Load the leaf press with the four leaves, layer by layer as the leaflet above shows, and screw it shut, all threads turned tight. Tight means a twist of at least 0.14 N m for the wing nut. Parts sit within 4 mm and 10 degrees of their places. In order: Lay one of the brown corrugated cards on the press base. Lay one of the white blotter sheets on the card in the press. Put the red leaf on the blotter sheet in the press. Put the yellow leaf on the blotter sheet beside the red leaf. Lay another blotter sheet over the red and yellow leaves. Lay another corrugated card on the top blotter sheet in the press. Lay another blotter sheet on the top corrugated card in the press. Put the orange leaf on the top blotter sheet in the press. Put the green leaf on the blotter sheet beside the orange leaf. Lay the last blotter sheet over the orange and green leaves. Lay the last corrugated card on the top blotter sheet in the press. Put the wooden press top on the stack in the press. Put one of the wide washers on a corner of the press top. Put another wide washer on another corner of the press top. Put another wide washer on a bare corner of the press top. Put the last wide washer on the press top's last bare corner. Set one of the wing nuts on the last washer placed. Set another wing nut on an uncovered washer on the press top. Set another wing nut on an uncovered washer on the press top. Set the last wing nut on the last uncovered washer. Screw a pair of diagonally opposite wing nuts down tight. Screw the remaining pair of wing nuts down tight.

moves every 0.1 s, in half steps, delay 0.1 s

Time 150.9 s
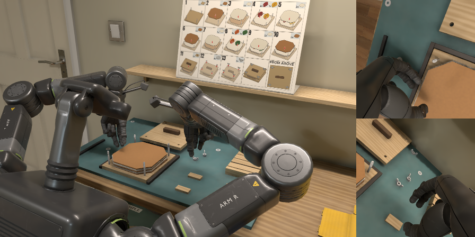C522 R512613475500600499540501592035t515522625i524572626m506571625r490540566l479539559e552583394 L450622501519583447545445430036t515479624i524427625m507427625r490460565l479461558e376581493

R466508618503506501500 L489480504
R467508617503506501500e439498592 L487466505
R466506615503506501500 L488446502
R466506615502506499500 L488434502498502497500e501480490
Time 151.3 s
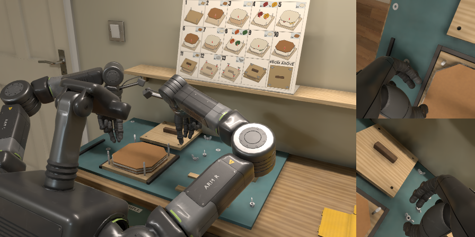C522 R504616500500600499544501590035t515522625i524572626m506571625r490540567l479539559e539582415 L448616502519582447546445430037t515479624i524427625m507427625r490460566l479461559e375580493

R466506615502506499500 L481436506491504489500e486488492
R466506615503506498500 L468450513482504480500e471504498
R470510609502506499500 L454474524474506474500
R474506600 L448486529471508468500
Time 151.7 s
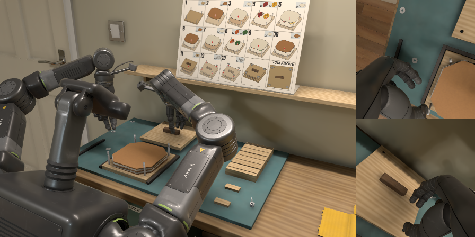C522 R497618524500600499548501588035t515522625i524572626m506571625r490540567l479539559e519585432 L442605505527573437535432436037t515479624i524427625m507427625r490460566l479461559e369580491

R479504576503504501500 L447494528470508467500
R485500550 L449494524470508467500
R495496524 L461496517476506474500
L475496512484504484500
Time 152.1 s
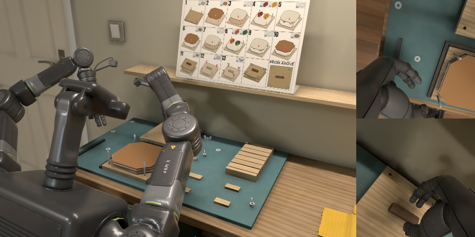C522 R493619537500600499549501587035t515522625i524572626m506571625r490540567l479539559e502589440 L432604510537551422515414451037t515479624i524427625m507427625r490460566l479461559e359589492

L489496504491502492500
hold
hold
hold
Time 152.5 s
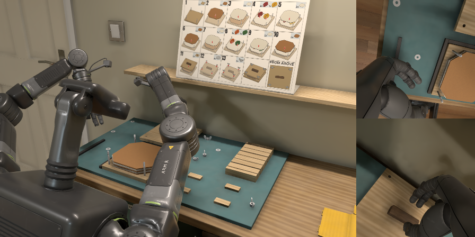C522 R494619537500600500549500587035t515522625i524572626m506571625r490540567l479539559e502589440 L430604511538546420511412454037t515479624i524427625m507427625r490460566l479461559e358591493

hold
hold
R502498495 L503498496
R502498492
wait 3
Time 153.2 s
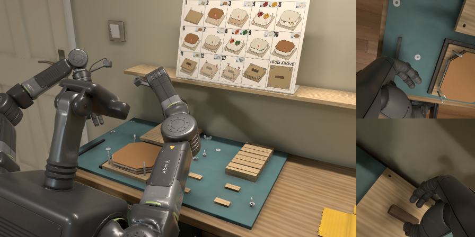C522 R494619537500600500549500587035t515522625i524572626m506571625r490540567l479539559e503589440 L430604511538546420511412454037t515479624i524427625m507427625r490460566l479461559e358591493

R503504496
R503512496
R503522496
R500526496
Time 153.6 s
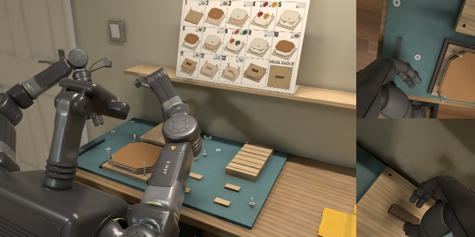C522 R494621537500600500549500587035t515522625i524572626m506571625r490540567l479539559e504590440 L430604511538546420511412454037t515479624i524427625m507427625r490460566l479461559e358591493

R500526496
R500522496
R501516497
R501510497
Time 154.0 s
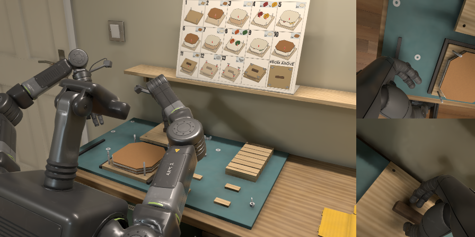C522 R494627537500600500549500587035t515522625i524572626m506571625r490540567l479539559e507592440 L430604511538546420511412454037t515479624i524427625m507427625r490460566l479461559e358591493

hold
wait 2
Lt500501500i499498500m500501500
Lt500508501i498490502m499510495
Lt500519502i496479502m498525477
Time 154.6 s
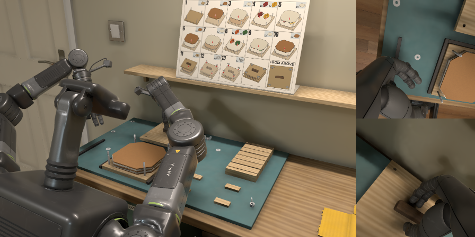C522 R494627537500600500549500587035t515522625i524572626m506571625r490540567l479539559e507592440 L430604511538546420511412454038t515480624i524426625m506428625r490460566l479461559e358591493

Lt500527499i495474499m499525462
Lt500524497i494479496m501514463
Li495489497m501504478
Lm501502491
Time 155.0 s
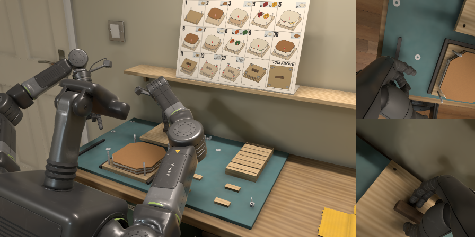C522 R494627537500600500549500587035t515522625i524572626m506571625r490540567l479539559e507592440 L430604511538546420511412454068t515509624i517397625m506455583r490460566l479461559e358591493

Lm500501494
Lm500500495
hold
hold
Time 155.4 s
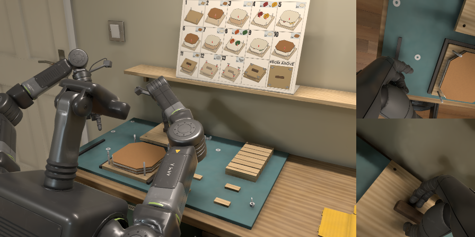C522 R494627537500600500549500587035t515522625i524572626m506571625r490540567l479539559e507592440 L430604511538546420511412454072t515512623i515395624m506456574r490460566l479461559e358591493

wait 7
Rt500504500i500496500m500496500 L503502496506504499500t501492502i500508502
Rt500506500i500494500m500495500 L503508498515510498500t501486502i500513502
Rt500506500i500494500m500495500 L506516499527516494500t500486500i500515498
Rt500505500i500494500m500495500 L507524501538522490500t500489496i500511494
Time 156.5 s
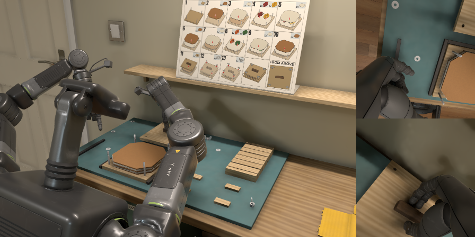C522 R494627537500600500549500587026t515526625i524567626m506567625r490540567l479539559e507592440 L431606511535551422508415448055t516501625i515406626m506456574r490460566l479461559e357591492

Rt500505500i500494500m500495500 L507530501545526491500t500491490i500510487e475508491
Rt500505500i500494500m500495500 L507532501549528489500t501489484i501511485e472508491
Rt500505500i500494500m500495500 L509532500549528489500t500491486i501510489
Rt500502499i500498499m500499499 L509532500549530489500t500489491i501510495
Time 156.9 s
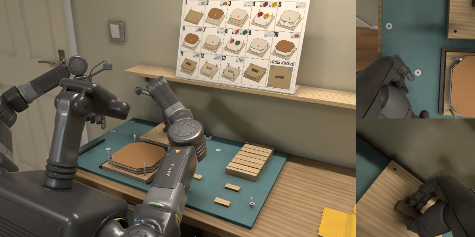C522 R494627537500600500549500587016t515531625i524561626m506562626r490540567l479539559e507592440 L432613513526572436489436424032t517487612i516423610m506456574r490460566l479461559e350593490

R500496496t501512496i499494497m500495497r500500498l500500499 L509534500546532492500t500492497i500503499
R502490495t502523491i498489495m500491495r500500497l501500498 L507534501545534495500t500494499i500504499m500500499r500500499l500500499
R500476491t503529488i497485495m499487494r500500497l501500497 L509534500544536501500t500501500i500502500m500500501r499500500l501500500
R496464484r500500497 L508534498541538504500t500499500i500503500m500500501l500500501
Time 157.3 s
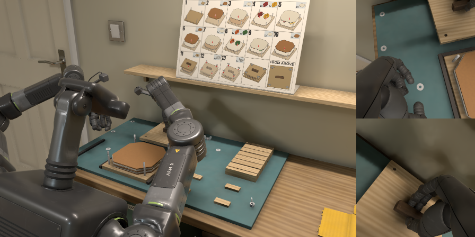C522 R494627537500600499549501587013t515533624i524560625m507561625r490540564l479539558e507591440 L433622514517589458467465412020t516477606i517429607m506456574r490460566l479461559e345598489

R488454475r500500497l501500497 L510534497540538505500t501499500l500500501
R482446464i498485494r500500497 L508536498541540507500t501496500
R477446451r500500497l500500498e516462480 L508536498538538506500t501496499i501506498m500500498r501500499l500500499e486512496
R471454441r500500497l500500498e524460473 L506532499535534505500t500499500i500501500m500500499r501500500l501500500
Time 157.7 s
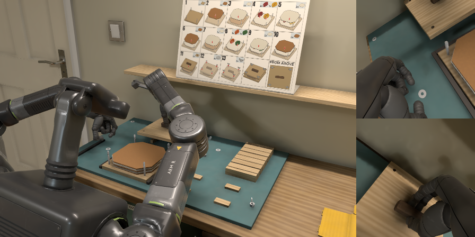C522 R491617531500600500549500587012t515533624i524560626m506561625r490540561l480539555e510585436 L434630515504598483443488419017t517476606i517431607m506456575r489460566l478461560e343601488

R462464429 L505524497527526503500t500498500i500502500r500500499l501500499
R458472421r500501498l500501498 L503514498517518502500t500501501i500497501m500500501r500500501l501500500
R455484415 L503506498508508502500r500500501
R454490414e524476473 L502500499503502501500t500501500r500500501
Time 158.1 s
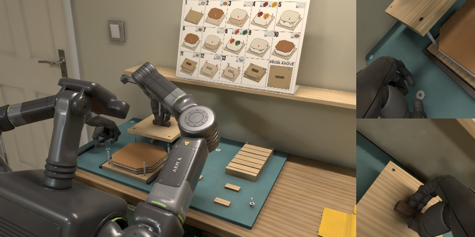C522 R483611517500600500549500587012t515533624i524560626m506561625r491540558l479540552e517578430 L435635516500600500430500429015t517474606i517433607m506456574r490460566l479461559e341602487

R453496412r499501499l500501499 Lr500500499
R454498414 Lr500500499
R458500425
R465502437t504527489r500502499l500501500
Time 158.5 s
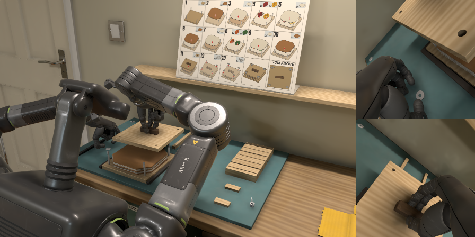C522 R473611499500600500549500587012t515533624i524560626m506561625r490541557l478541551e521574425 L435635516500600500430500429016t517475606i518431608m506456574r490460566l479461559e341603487

R474504455e501490493 L501498497
R484504468
R490502478
R494502485
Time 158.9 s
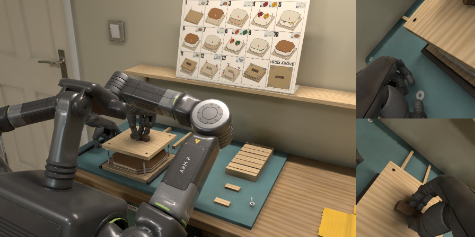C522 R468612491500600500549500587012t515533624i524560626m506561625r490543556l478542551e521573423 L435635516500600500430500429016t517475606i518431608m506456574r490460566l479461559e341602487

hold
hold
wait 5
R502496499
L500496500
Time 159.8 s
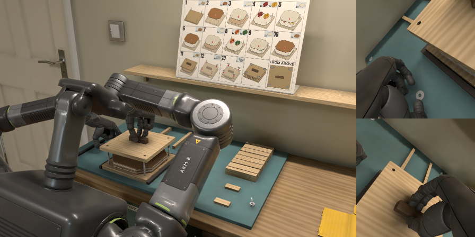C522 R468613490500600500549500587012t515533624i524560626m506561625r490543556l478542551e521573423 L435635516500600500430500429016t517475606i518431608m506456574r490460566l479461559e341602487

hold
hold
hold
R498500497502504499500
R498502497503506498500
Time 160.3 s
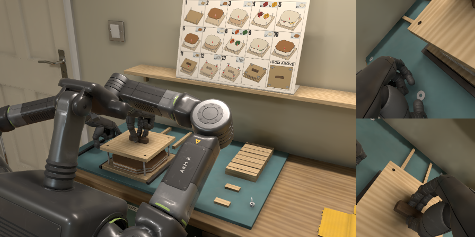C522 R468613490500600500549500587012t515533624i524560626m506561625r490543556l478542551e521573424 L435635517500600500430500429016t517475606i518431608m506456574r490460566l479461559e341602487

hold
hold
hold
L501498497
hold
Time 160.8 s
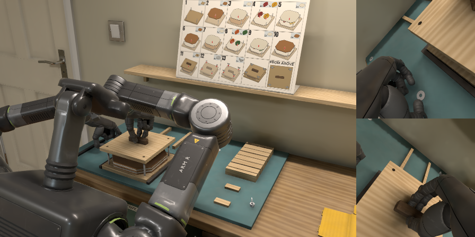C522 R468613490501600501552499586012t515533624i524560626m506561625r490543556l478542551e521572424 L435635517500600500430500429016t517475606i518431608m506456574r490460566l479461559e341602487

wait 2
R501500497
R501504497
R501508497
R501508497t505527489i497484494
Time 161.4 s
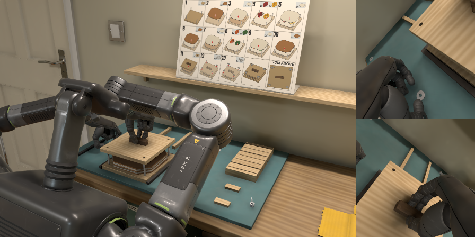C522 R468615490501600501552499586012t515533624i524560626m506561625r490543556l478542551e521573424 L435635517500600500430500429016t517475606i518431608m506456574r490460566l479461559e341602487

R501508497
R501508497
R500508496
R500508496
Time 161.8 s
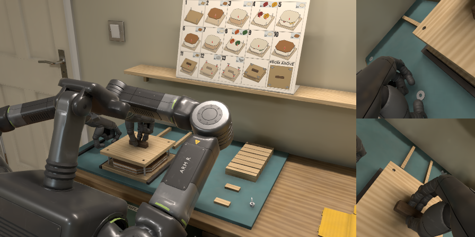C522 R468617490501600501552499586012t515533624i524560626m506561625r490543556l478542551e521574424 L435635517500600500430500429016t517475606i518431608m506456574r490460566l479461559e341602487

R501508497
R501508497
R501508497
R501508497
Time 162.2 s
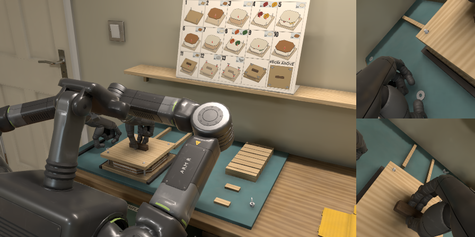C522 R468620490501600501551499586012t515533624i524560626m506561625r490543556l478542551e522575425 L435635517500600500430500429016t517475606i518431608m506456574r490460566l479461559e341602487

R501508497
R501508497
R501504497
hold
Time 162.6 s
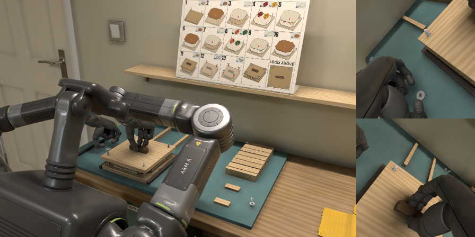C522 R468622490501600501551499586012t515533624i524560626m506561625r490543556l478542551e522576425 L435635517500600500430500429016t517475606i518431608m506456574r490460566l479461559e341602487

hold
R501500497t502514495i498492497m500494497 L501502497
Rt501500500i500499500m500499500 L500506496
Rt500499500i500501500m500501500 L500510496
Rt500499500i500502500m500502500 L501512497
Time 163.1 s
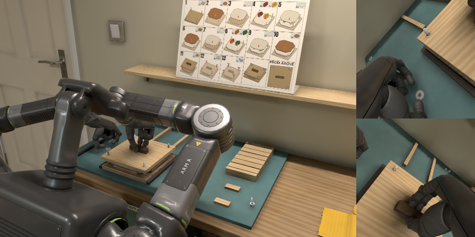C522 R468622490501600501552499586015t515531624i524561626m506561625r490543556l478542551e522576425 L435636516500600500430500429016t517475606i518431608m506456574r490460566l479461559e341603487

R501496497t500499500i500502500m500502500 L501512497
R501488497t500498500i500503500m500503500 L501508497
R503476496t500492500i500508500m500508500r500499502l501498502 L501504497
R507468496t500488500i500512500m500512500r500498506l501497503 L501502497
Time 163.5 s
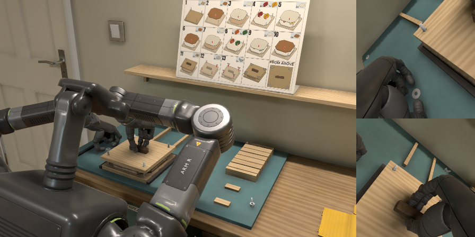C522 R468621490501600501552499586020t515529624i524564626m506565625r490543556l478542551e522576425 L435639516500600500430500429016t517475606i518431608m506456574r490460566l479461559e341604487

R524464493501494502500t500491500m500509500r500499505l500498505e519490480
R545462491501488502500r500499503e539494467 Li499500500
R575464487500482500500r500500502l501500503
R595470485500476500500r500500502l501500502
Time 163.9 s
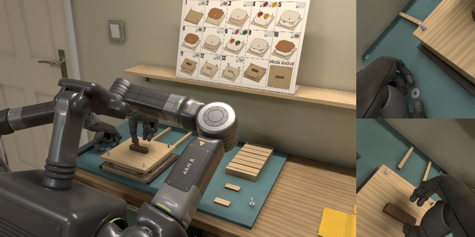C522 R474614489500600501547499588041t515519624i524575626m506575625r490541562l478539556e530575419 L435639516500600500430500429016t517475606i517431607m506456574r490460566l479461559e341604488

R606478484500474500500r500500502 Li500500501
R609486482500472500500r500500502l500500502e575532437
R608496483500472500500r500500502
R608504483500474500500
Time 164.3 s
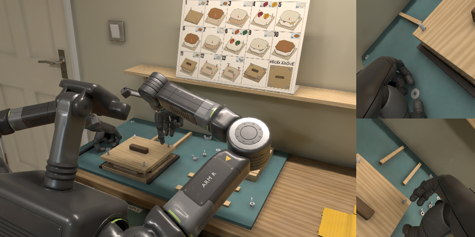C522 R496610486500600501529499596042t515518624i524575626m506575625r490541564l479539559e546581405 L435639516500600500430500429016t517475606i517432607m506456574r490460566l479461559e341604487

R603514483499476498500r500499501
R592514485499478498500
R568510490500482500500
R544506493500488500500 Li499499501
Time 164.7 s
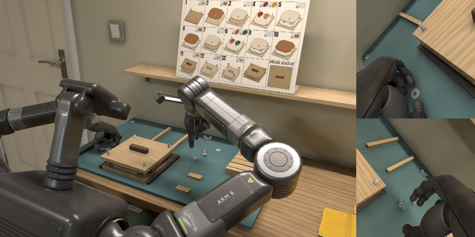C522 R516613483500600501512499599042t515518624i524575626m506575625r490540566l479539559e555591395 L435639516500600500430500429016t517475606i517432607m506456574r490460566l479461559e340604487

R520504495
hold
R499498498500500500500
hold
hold
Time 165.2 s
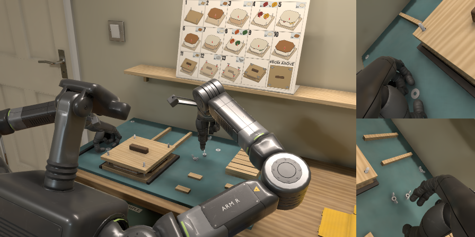C522 R521614483500600500508500600042t515518624i524575626m506575625r490540566l479539559e556592394 L435639516500600500430500429016t517475606i517432608m506456574r490460566l479461559e340604487

Rt500497501i499505501m500496498
Rt500488501i497515501m499481487
Rt500478500i494523499m499473471
Rt500475498i493523497m500476457
Rt500482497i494515497m501488469
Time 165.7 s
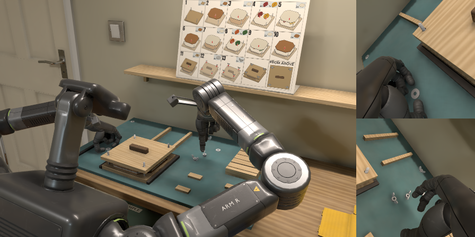C522 R520614483500600500508500600056t515501625i519595626m505550602r490540566l479539559e556592394 L435639516500600500430500429016t517475606i517432608m506456574r490460566l479461559e341604487

Rm501497486 Li499499501
Rm501499494
Rm500500495
hold
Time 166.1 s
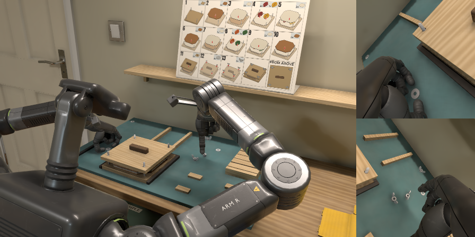C522 R520614483500600500508500600071t515489623i515605624m506543577r490540566l479539559e556592394 L435639516500600500430500429016t517475606i517432608m506456574r490460566l479461559e340604487

hold
Li499498501
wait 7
R505506509t500503501i500499500e497496504 Lt500499500i500500501
R513516523500498500500t500513502i500494502e497504511 Lt500495500i500505500
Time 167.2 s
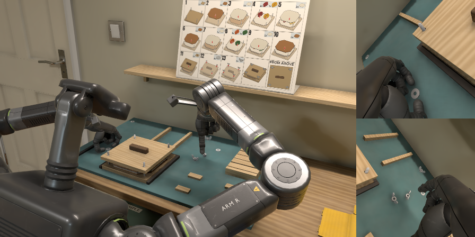C522 R521614483500600500508500600070t515489623i515604624m506543574r490540566l479539559e556592394 L435639516500600500430500429016t517475606i517431608m506456574r490460566l479461559e340604487

R527530544500496500500t500515500i500489501 Li501505500
R538544564500494500500t500514495i500489500 Li501505500
R545554576500492500500t500511489i500491496 Li500505500
R546556582500492500500t501511484i500490488 Lt500499500i500505500
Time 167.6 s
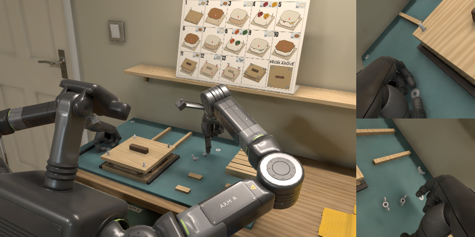C522 R528623496500600499504501600043t515508619i515589625m506543574r490540566l479539559e555597401 L435639516500600500430500429008t517470606i518437607m506456574r490460566l479461559e341604487

R545556580502494499500t501510488i501488483e478530554 Lt500498500i500505500
R540550571502494499500t501512493i501490487e475524549 Lt500497500i500505500
R532536553t501510498i501490494 Lt501500500i500501500
R521522534502498499500t501505499i501491499 Lt501498499i501502499m500500499r500500499l500500499
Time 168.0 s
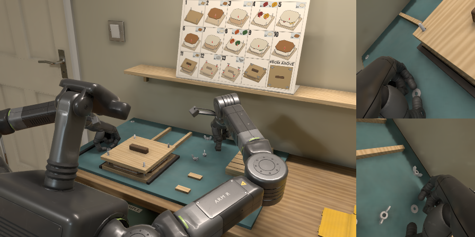C522 R536634511500600499500501600022t516522607i516575608m506543574r490540566l479539559e550602411 L435639516500600500430500429005t517469607i518441608m506457574r490460566l479461559e340604487

R511510515i501495500 Lt501497498i501503498m500500497r500500497l500500497
Rt500499500i500497500 Lt500496498i500504498
Ri500499500 L501496497m500500497r500500497l501500497
R501496497 L501494497m500500497r500500497
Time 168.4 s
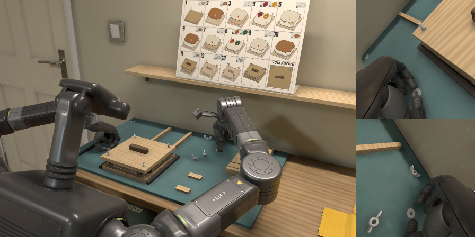C522 R538635513500600500500500600018t517523607i517569608m506543574r490540566l479539559e549603413 L435639516500600500430500429004t518468607i518441608m506456571r490460563l479461556e340604487

Rt500502499i500497499m500500499r500500499l500500499 L499488498i501505498m500500497r500500497l500499498
Rt500502500i500500499m500501500r500500501l500500501 L502482499i501504498m500500497r500500497l500499498
Ri500501500r500500501l500500501 L508474498t500498499i501503499m500500497r500499498
Rm500500501 L517466497m500500499l500499500
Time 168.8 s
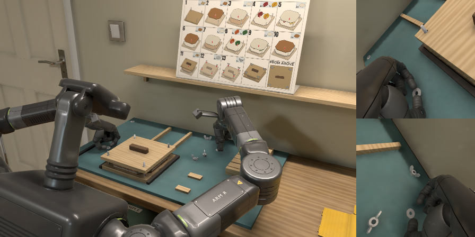C522 R538635513500600500500500600016t517525606i517568607m506544574r490540566l478539560e549603413 L436636516500600500430500429004t518468607i518440608m506456567r491460559l479460554e341603488

L536456496r499499500
L559446494m500500501r499499501l500500501e561462527
L579436494e580452528
L588436494e588452526
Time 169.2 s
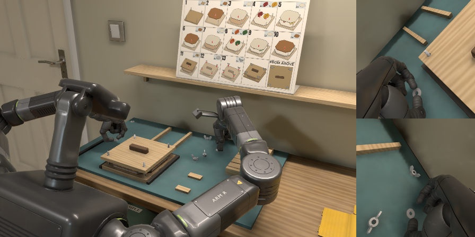C522 R538635513500600500500500600016t517525607i517569608m506543575r490540566l478539560e549603413 L447626516500600500430500429004t518468607i519441608m506456567r490459560l478460554e353596492

L580444492e581458518
L565456493
L541474495
L521490497502500499500
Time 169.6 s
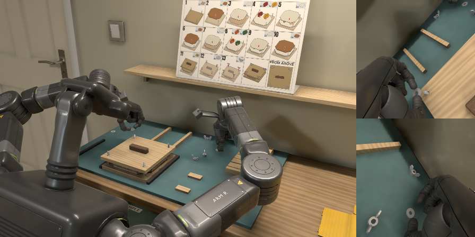C522 R538635513500600500500500600016t517525607i517569608m506543575r490540566l478539560e549603413 L461617515500600500430500429004t518468607i519441608m506456567r490459560l478460554e367589495

L506498499
L502502499
hold
hold
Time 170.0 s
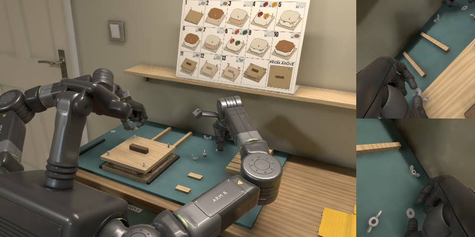C522 R538635513500600500500500600016t517525607i517569608m506543575r490540566l478539560e549603413 L462617515500600500430500429004t518468607i519441608m506456567r490459560l478460554e368589495

hold
L493498499
L490498499
L492498498
hold
